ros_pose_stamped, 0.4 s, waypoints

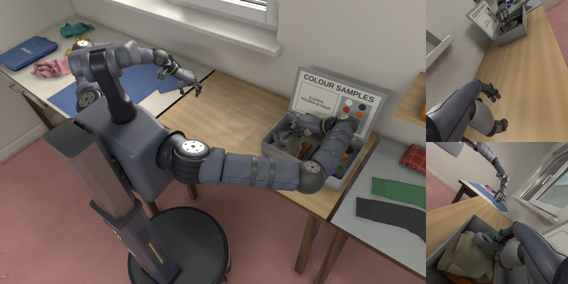R 535 -333 87, 2 39 -92, 4 92 39, 0, tips 17 44 122, 24 58 125, 6 57 124, -10 43 56, -22 42 51. L 501 201 102, 0 -1 -100, -54 84 0, 46, tips 15 -16 124, 24 -77 125, 6 -77 125, -10 -41 65, -21 -39 59. Base. Camera -259 -649 1006, 47 47 -75, 61 -79 -11
right_pose: {position: {x: 0.5354, y: -0.3334, z: 0.0867}, orientation: {x: 0.022, y: 0.980, z: 0.199, w: 0.004}}
right_gripper: {position: 0.0000}
right_thumb: {thumb_x: 0.0166, thumb_y: 0.0437, thumb_z: 0.1219}
right_index: {index_x: 0.0237, index_y: 0.0584, index_z: 0.1251}
right_middle: {middle_x: 0.0058, middle_y: 0.0568, middle_z: 0.1241}
right_ring: {ring_x: -0.0101, ring_y: 0.0429, ring_z: 0.0558}
right_little: {little_x: -0.0217, little_y: 0.0422, little_z: 0.0509}
left_pose: {position: {x: 0.5009, y: 0.2011, z: 0.1021}, orientation: {x: 0.284, y: -0.959, z: 0.003, w: 0.002}}
left_gripper: {position: 0.0458}
left_thumb: {thumb_x: 0.0154, thumb_y: -0.0164, thumb_z: 0.1245}
left_index: {index_x: 0.0237, index_y: -0.0774, index_z: 0.1254}
left_middle: {middle_x: 0.0063, middle_y: -0.0770, middle_z: 0.1253}
left_ring: {ring_x: -0.0099, ring_y: -0.0407, ring_z: 0.0655}
left_little: {little_x: -0.0211, little_y: -0.0390, little_z: 0.0594}
base: {forward: 0.0000, left: 0.0000, turn_left: 0.000}

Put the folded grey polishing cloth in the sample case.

right_pose: {position: {x: 0.5342, y: -0.3484, z: 0.0811}, orientation: {x: 0.022, y: 0.981, z: 0.194, w: 0.003}}
right_thumb: {thumb_x: 0.0172, thumb_y: 0.0572, thumb_z: 0.1161}
right_index: {index_x: 0.0218, index_y: 0.0494, index_z: 0.1218}
right_middle: {middle_x: 0.0054, middle_y: 0.0490, middle_z: 0.1202}
right_ring: {ring_x: -0.0106, ring_y: 0.0426, ring_z: 0.0560}
right_little: {little_x: -0.0213, little_y: 0.0422, little_z: 0.0509}
left_pose: {position: {x: 0.5011, y: 0.2012, z: 0.1021}, orientation: {x: 0.284, y: -0.959, z: 0.003, w: 0.002}}
left_gripper: {position: 0.0459}
left_thumb: {thumb_x: 0.0152, thumb_y: -0.0160, thumb_z: 0.1243}
left_index: {index_x: 0.0236, index_y: -0.0772, index_z: 0.1254}
left_middle: {middle_x: 0.0062, middle_y: -0.0771, middle_z: 0.1253}
left_ring: {ring_x: -0.0099, ring_y: -0.0407, ring_z: 0.0654}
left_little: {little_x: -0.0208, little_y: -0.0391, little_z: 0.0588}
